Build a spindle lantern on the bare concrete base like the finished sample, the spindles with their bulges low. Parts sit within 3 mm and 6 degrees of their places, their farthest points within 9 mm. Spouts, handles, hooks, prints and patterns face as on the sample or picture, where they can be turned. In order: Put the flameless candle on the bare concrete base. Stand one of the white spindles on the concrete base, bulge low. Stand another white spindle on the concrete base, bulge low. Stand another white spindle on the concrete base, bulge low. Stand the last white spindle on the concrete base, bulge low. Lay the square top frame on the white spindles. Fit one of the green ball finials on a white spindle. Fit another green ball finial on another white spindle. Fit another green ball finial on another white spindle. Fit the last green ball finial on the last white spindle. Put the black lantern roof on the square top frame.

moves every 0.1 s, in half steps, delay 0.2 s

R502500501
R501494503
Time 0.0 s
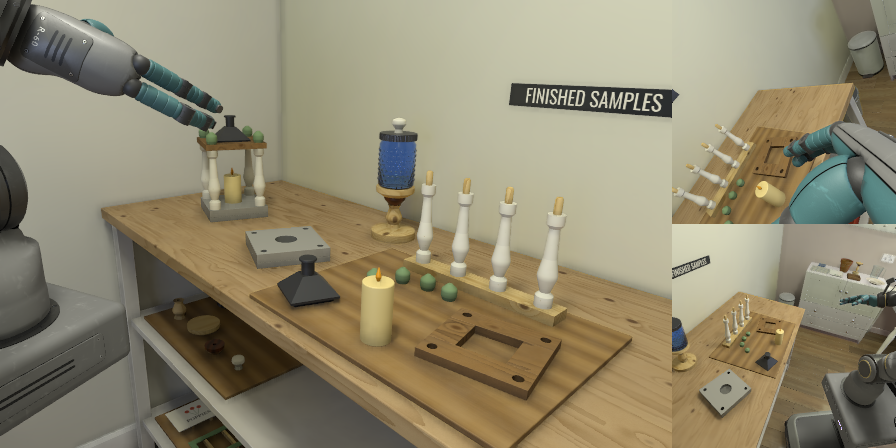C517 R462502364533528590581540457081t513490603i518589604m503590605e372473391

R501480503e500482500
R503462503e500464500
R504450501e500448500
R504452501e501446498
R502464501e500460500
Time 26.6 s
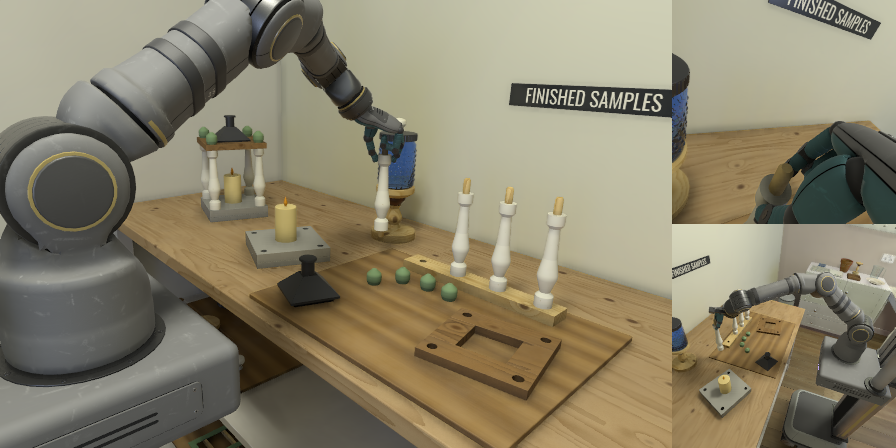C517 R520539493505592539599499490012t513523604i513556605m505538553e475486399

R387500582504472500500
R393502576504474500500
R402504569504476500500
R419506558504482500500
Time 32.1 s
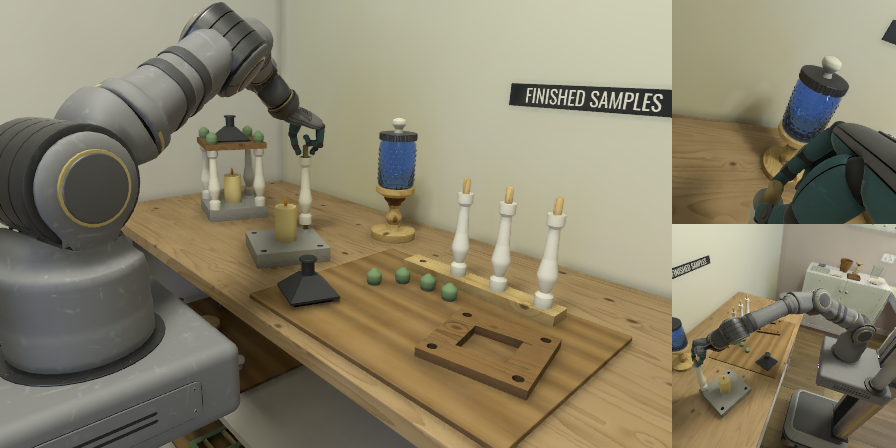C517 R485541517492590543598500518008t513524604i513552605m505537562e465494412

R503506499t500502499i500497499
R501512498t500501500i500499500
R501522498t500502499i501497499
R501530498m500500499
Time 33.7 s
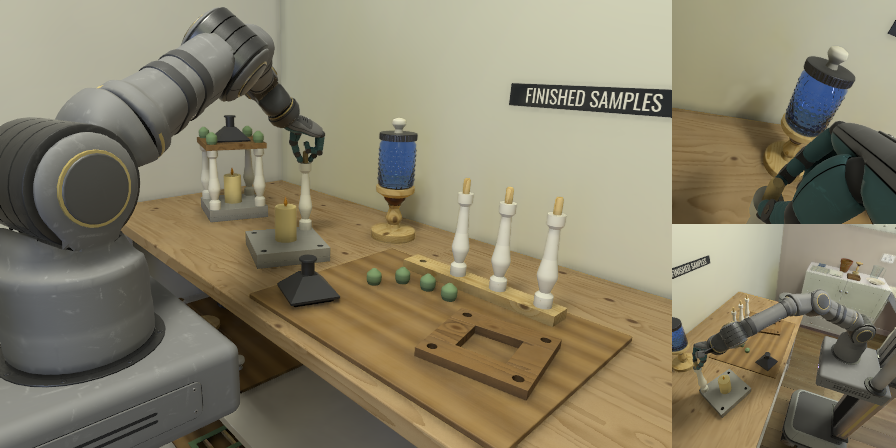C517 R485545518492590542598500519004t513527604i513549605m506537559e465495412

hold
hold
R501494498t500501500i500499500
R501490496t500500499i500501500
R502478494t500499500
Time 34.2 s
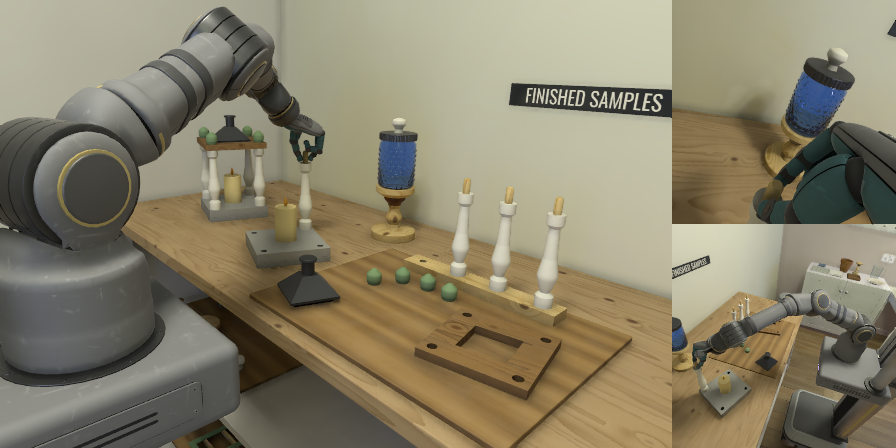C517 R485544518492590542598500519004t512527604i513549605m506537559e465495412

R506466489500502500500t500498500i500502500
R515454476500508500500t500497500i500502500
R531450456500514500500t500496500i499505500
R553458432498524499500t500491500i499510500m500500502
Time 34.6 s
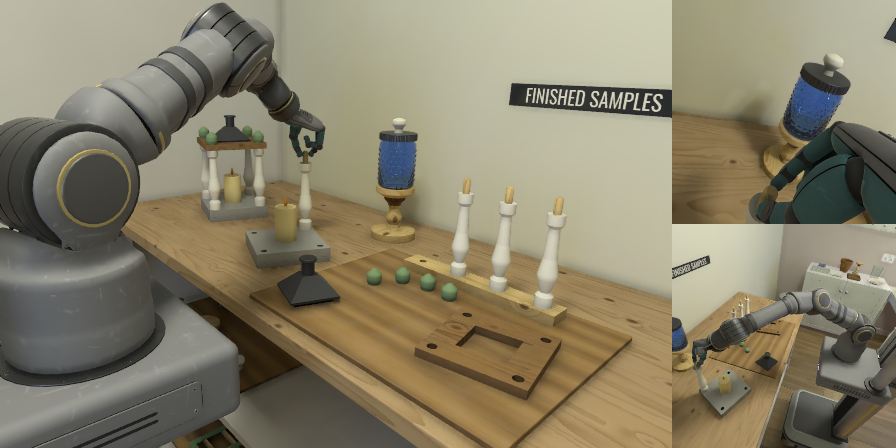C517 R486540517492590542598500518006t512525604i513551605m506537559e465493411

R569470410498530499500t500489500i499514500
R583482396496536500500i500511500
R590488388496538500500m500500501
R593492385496538500500m500500501
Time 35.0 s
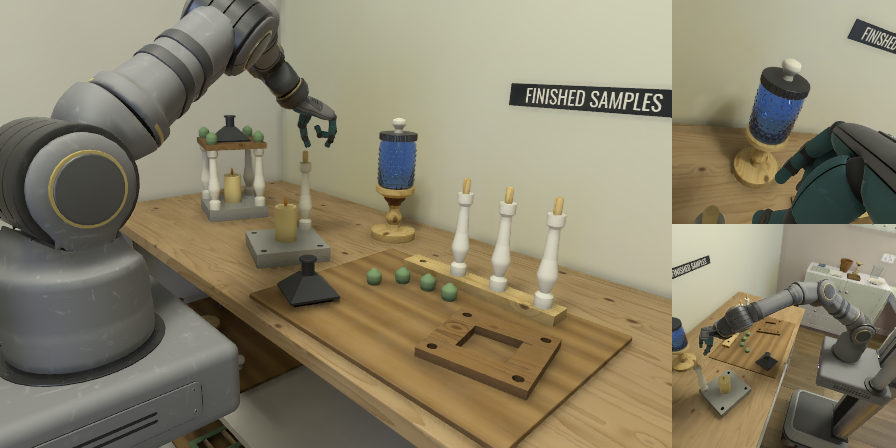C517 R495535505498591542600500504022t512515604i512563605m506537561e469485403

R593492385496538500500
R591492384497536501500
R591490384497534501500
R593490385498532499500
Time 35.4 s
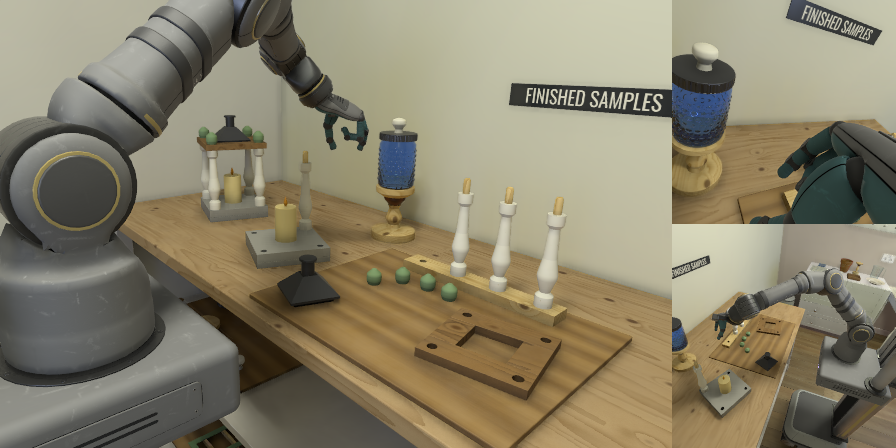C517 R510534488506591540599500484026t512513604i513565605m506537562e472478394

R595492386500530500500
R598494389500528500500
R601498392500526500500
R606506398500524500500
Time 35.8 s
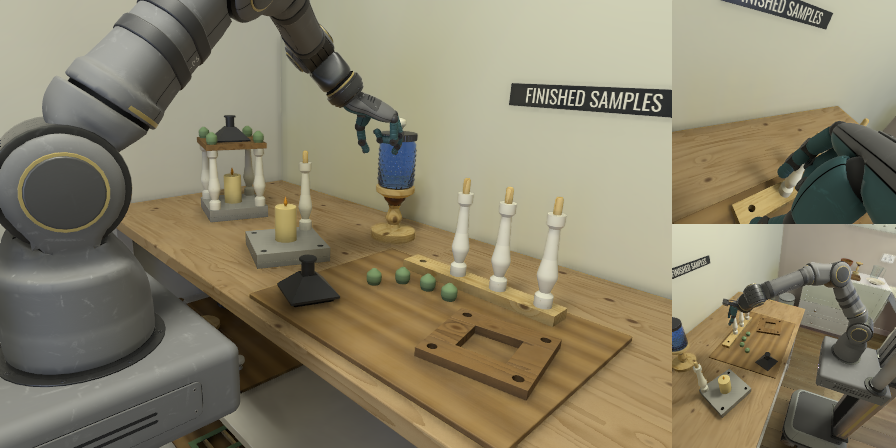C517 R524532471513591539595500468026t512513604i513565605m506537562e473473385

R609516406500524500500
R609528419503522499500
R603536434503520499500
R583538454503514499500
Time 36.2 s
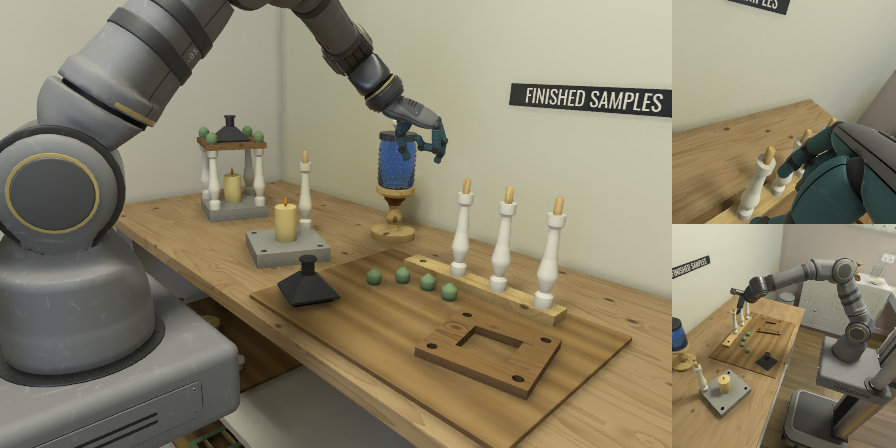C517 R541534456518591537590500457026t512513604i513565605m506537562e476473379

R559532473501510498500
R535522485
hold
R507504498
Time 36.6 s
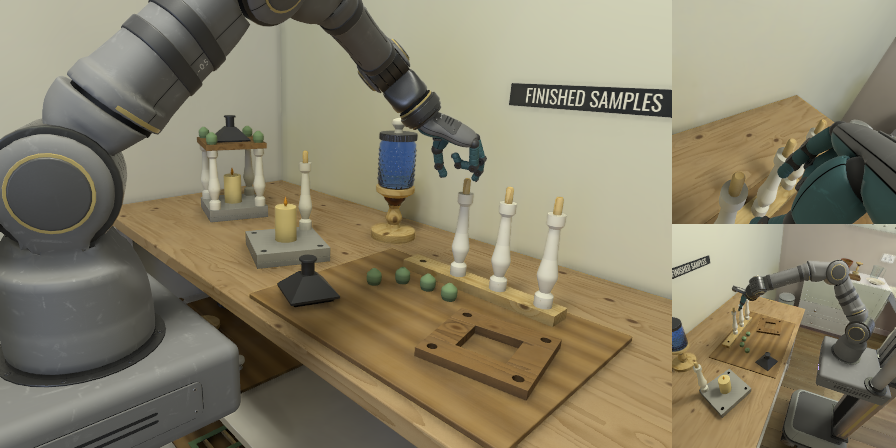C517 R552539451521591537587500451026t512513604i513565605m506537562e480476379

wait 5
R500500500
hold
hold
R504510508
R507524515
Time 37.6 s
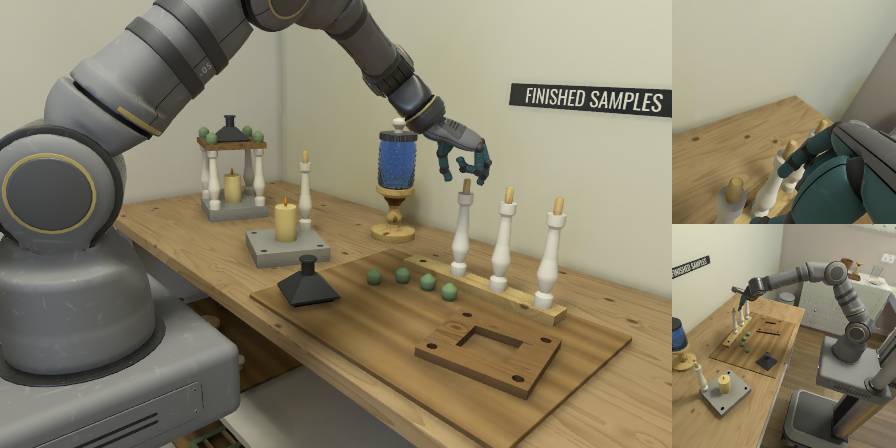C517 R553540451521591537587500450026t512513604i513565605m506537562e481477379

R515540529
R519552537
R517548534
R514538526
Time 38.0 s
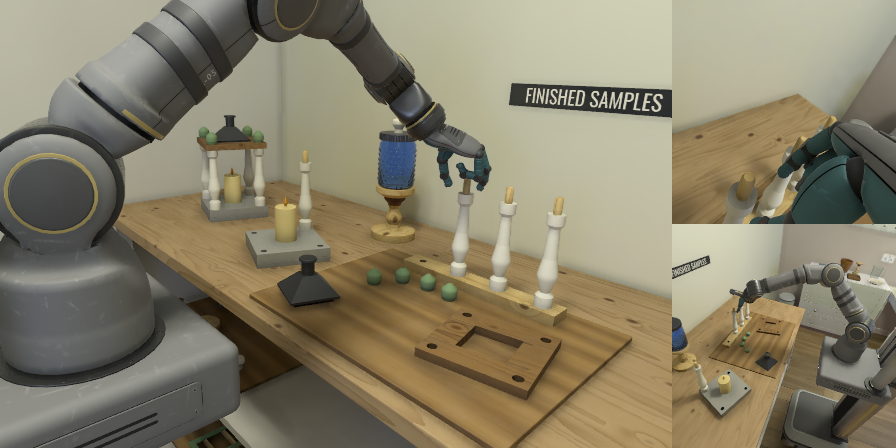C517 R555545454521591536587500450026t512513604i513565605m506537562e483481383

hold
R504510506
hold
hold
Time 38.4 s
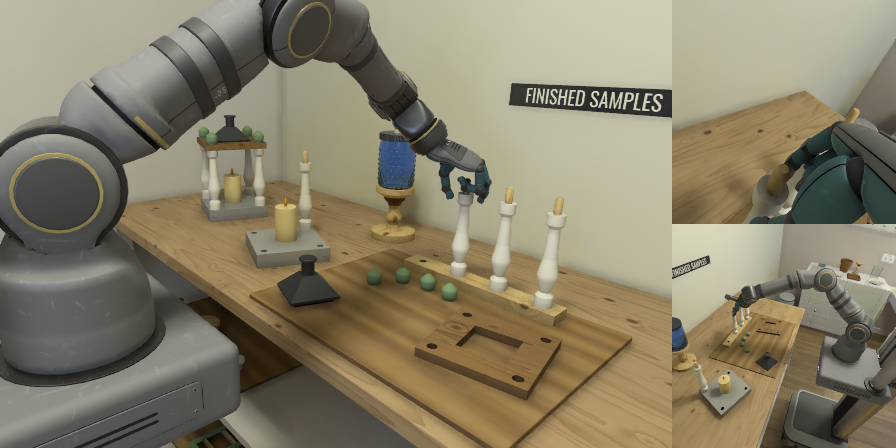C517 R556550457521591536587500450026t512513604i513565605m506537562e485485386

hold
Rt501503500i500498500
Rt501509500i500492500
Rt501507500
Ri500496500
Rt499500500
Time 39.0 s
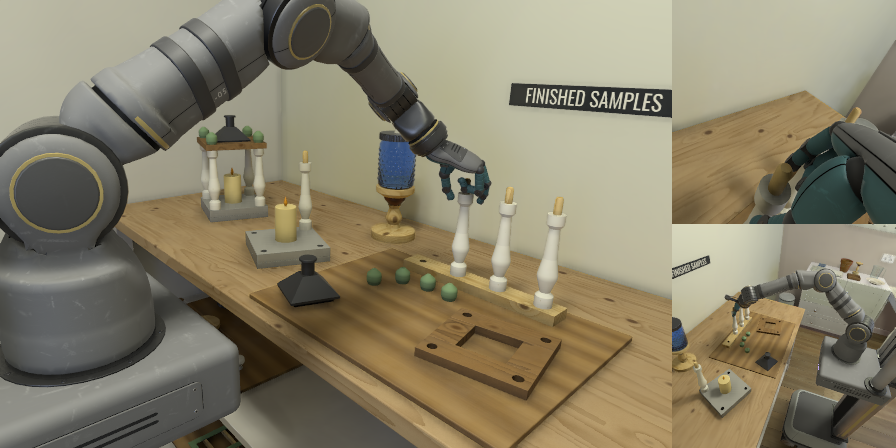C517 R556550458521591537587500450019t513517604i513561605m506537562e485485386

Rt500503500i500496500
hold
Rt500504500
Rt500501500i500499500
Rt500505499i501495499m500500499
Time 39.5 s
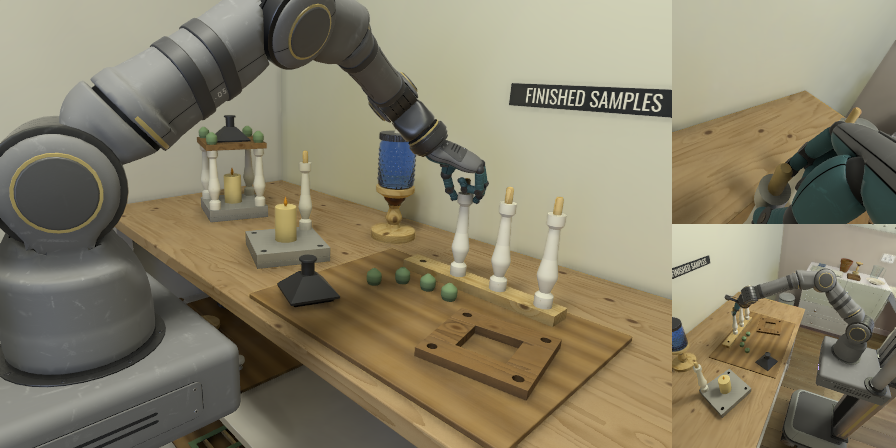C517 R556550458521591537587500450013t513521604i513557605m506537562e485485386

Rt500509498i501491498m500500497
Rt501510497i502490497
Rt501511497i501489497m500500497
R501492498m500500497
R501484498
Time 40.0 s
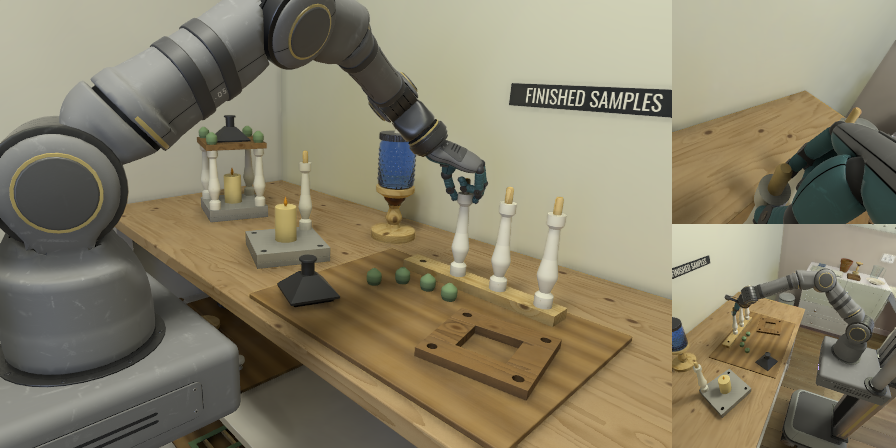C517 R556550458521591537587500450012t513522604i513556605m506537559e485485386

R501468498m500500497
R500456500
R500454500
R501460498m500500498
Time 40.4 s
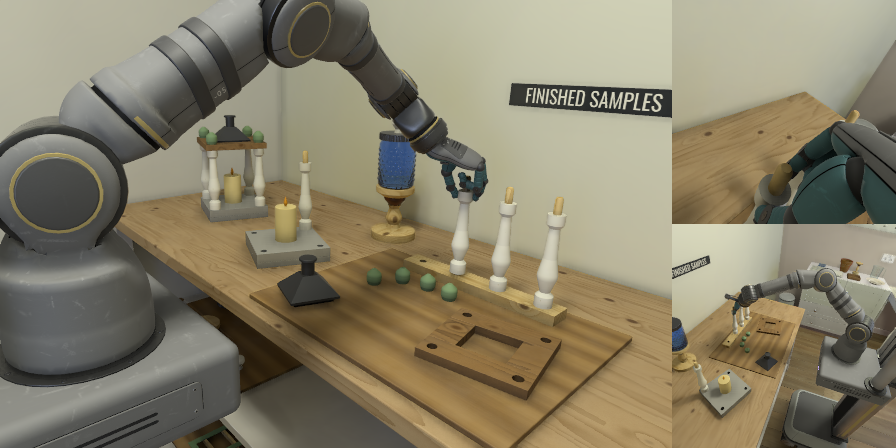C517 R556547458521591537587500450012t513522604i512556605m506537556e484484386

R501472498
hold
Rm500501498
hold
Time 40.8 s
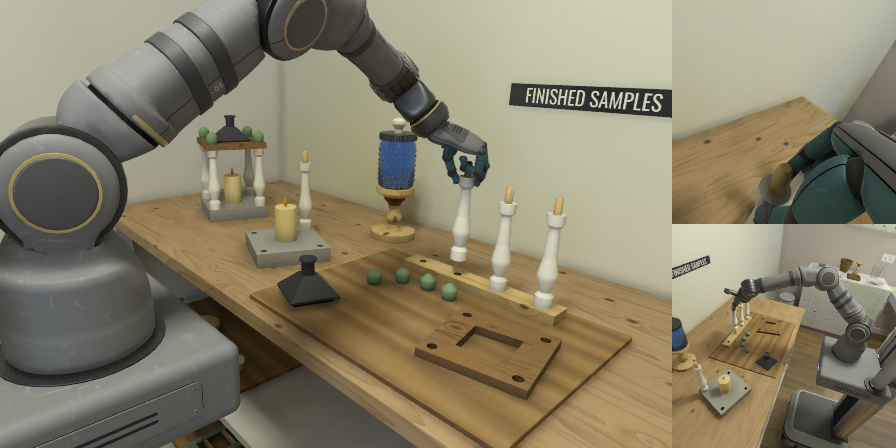C517 R556542458521591537587500450012t513522604i512556605m506537554e484483385

hold
R489494507502496501500
R471488515502492501500
R440482531503484499500
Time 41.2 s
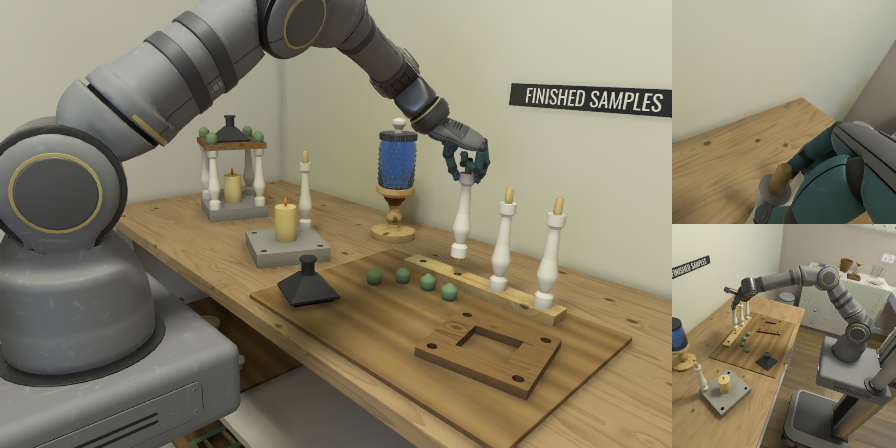C517 R556541458521591537587500450012t513522604i512556605m506538552e483483385

R411478546503476499500
R388478561503470497500
R376480570503466499500
R371488574503466499500
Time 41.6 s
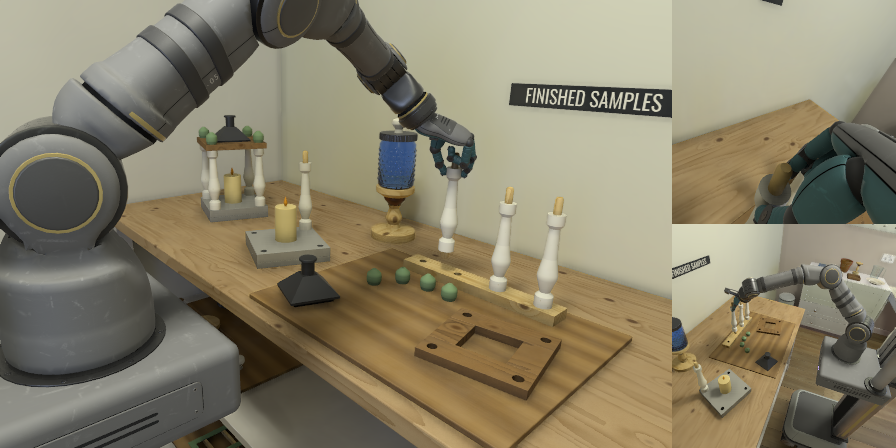C517 R547538463518590540591500458012t513522604i512556605m506538552e479478384

R368494575503466499500
R367504573500468500500
R365508572500468500500
R369512567498470499500
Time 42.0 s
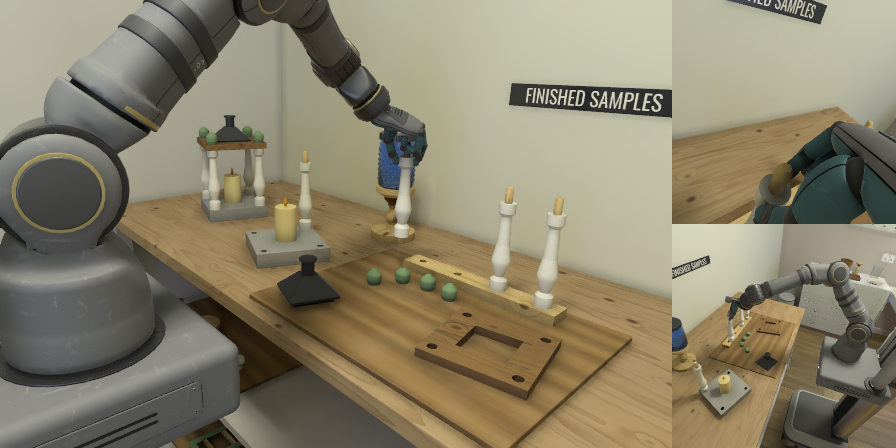C517 R527537474512589543597499475012t513522604i512556605m506538552e474474385

R377512561498472499500
R393514552497476501500
R411514544497480501500
R433514533497484501500
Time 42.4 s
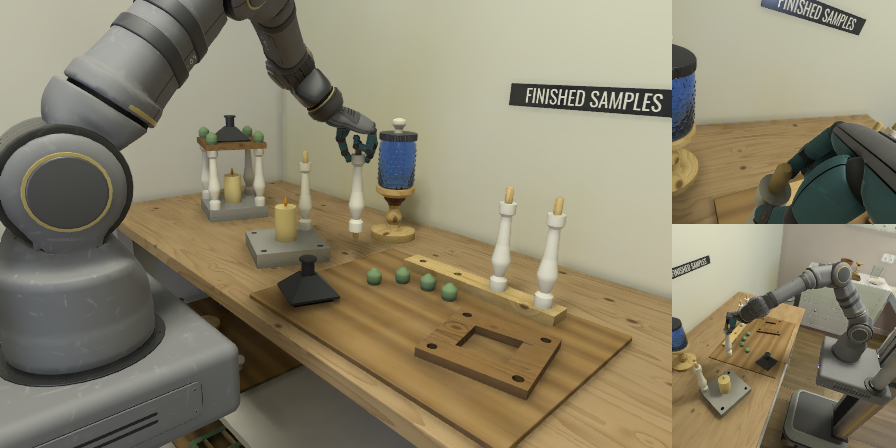C517 R506539484505590544600499490012t513522604i512556605m506538552e470474389

R451512523497488501500
R469510514
R482506508500496500500
hold
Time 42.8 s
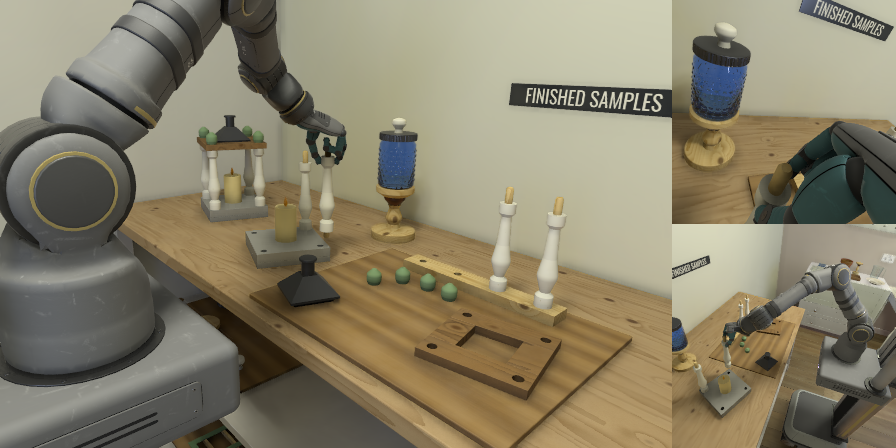C517 R495541489501590543600499499012t513522604i512556605m506538552e469475392

R497502501500498500500
R500500500
hold
hold
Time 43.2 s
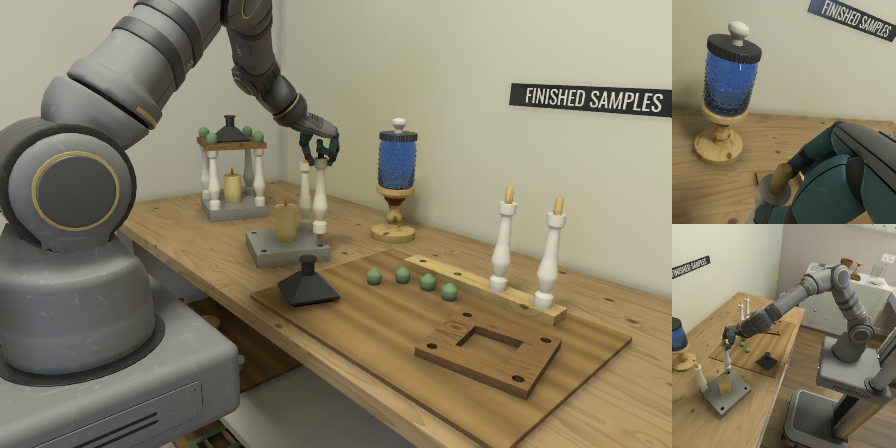C517 R493542490501590543600499500012t513522604i512556605m506538552e468475393

R501506498
R503514499
R503520499501500498500
R503522499
R501520498
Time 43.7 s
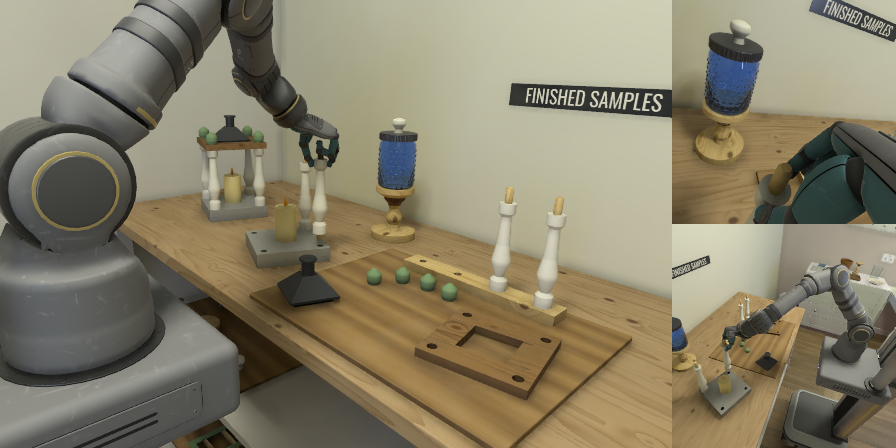C517 R493543490501590543600499501012t513522604i512556605m506538552e469476393

R501514498
R501508498
hold
hold
